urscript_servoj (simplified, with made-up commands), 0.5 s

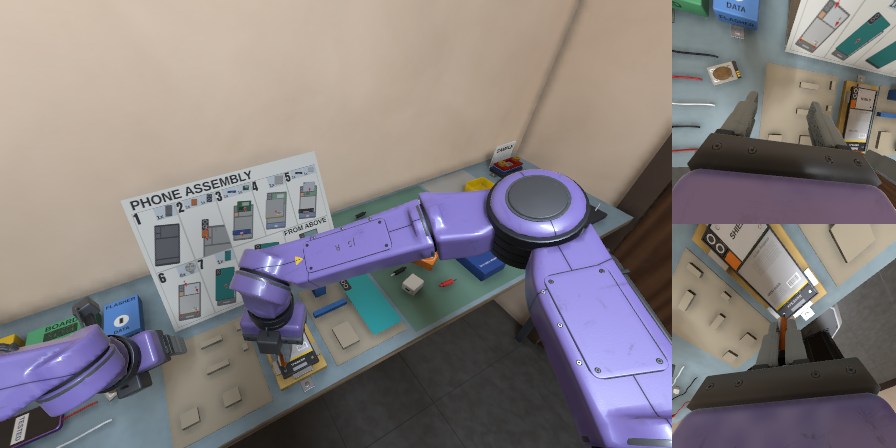R joints 107 15 67 101 80 82 75, 427 14 893, 0 0 -100, -30 -95 0, 11. L joints 141 55 26 137 47 57 85, 456 224 909, 49 -3 -87, 22 -96 15, 70. Torso joints 726. Base. Camera 132 -19 1449, 73 -17 -66, -22 -97 0
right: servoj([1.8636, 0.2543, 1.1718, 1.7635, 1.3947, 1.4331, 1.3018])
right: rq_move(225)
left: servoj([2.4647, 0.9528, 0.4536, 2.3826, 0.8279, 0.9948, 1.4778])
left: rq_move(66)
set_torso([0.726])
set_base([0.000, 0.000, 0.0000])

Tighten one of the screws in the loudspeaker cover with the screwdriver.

right: servoj([1.8190, 0.2779, 1.2087, 1.7761, 1.3300, 1.4729, 2.2410])
right: rq_move(255)
left: servoj([2.4637, 0.9523, 0.4542, 2.3814, 0.8286, 0.9941, 1.4775])
set_base([0.000, 0.000, -0.0001])
